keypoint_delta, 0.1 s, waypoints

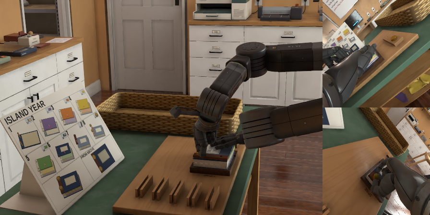R 104 596 1431, 0 100 0, -9 0 100, 11, tips 17 29 106, 19 64 108, 7 45 62, -10 43 56, -22 41 51. L 239 645 1497, -25 96 14, 84 29 -46, 30, tips 55 -104 75, 26 -143 97, 5 -153 102, -18 -145 97, -40 -121 88. Base. Camera 667, -1 29 96, 100 3 0

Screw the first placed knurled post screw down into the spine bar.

R500501499502500511501500490t501505498i501495498m500500500r500499500l501499501 L499502500500498501507502497t501500500i500500500m499506506r500500500l499498497 B501499500
